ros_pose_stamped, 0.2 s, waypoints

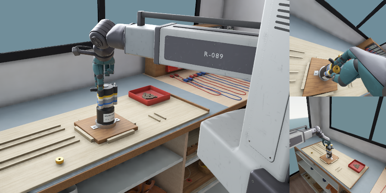R 596 349 200, -1 -2 -100, 99 -13 -1, 27, tips 14 26 122, 24 67 123, 6 68 123, -8 28 67, -17 31 57. Base. Camera -399 533 572, 87 -31 -38, -32 -95 3
pose: {position: {x: 0.5958, y: 0.3487, z: 0.1996}, orientation: {x: 0.753, y: 0.658, z: -0.010, w: 0.004}}
gripper: {position: 0.0269}
thumb: {thumb_x: 0.0141, thumb_y: 0.0258, thumb_z: 0.1218}
index: {index_x: 0.0237, index_y: 0.0673, index_z: 0.1235}
middle: {middle_x: 0.0057, middle_y: 0.0681, middle_z: 0.1229}
ring: {ring_x: -0.0078, ring_y: 0.0282, ring_z: 0.0666}
little: {little_x: -0.0167, little_y: 0.0312, little_z: 0.0574}
base: {forward: 0.0000, left: 0.0000, turn_left: 0.000}

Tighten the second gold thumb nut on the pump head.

pose: {position: {x: 0.5940, y: 0.3477, z: 0.1982}, orientation: {x: 0.369, y: 0.930, z: -0.006, w: 0.000}}
gripper: {position: 0.0279}
thumb: {thumb_x: 0.0137, thumb_y: 0.0253, thumb_z: 0.1217}
index: {index_x: 0.0237, index_y: 0.0679, index_z: 0.1229}
middle: {middle_x: 0.0058, middle_y: 0.0691, middle_z: 0.1224}
ring: {ring_x: -0.0087, ring_y: 0.0287, ring_z: 0.0721}
little: {little_x: -0.0179, little_y: 0.0313, little_z: 0.0676}
base: {forward: 0.0000, left: -0.0003, turn_left: -0.001}
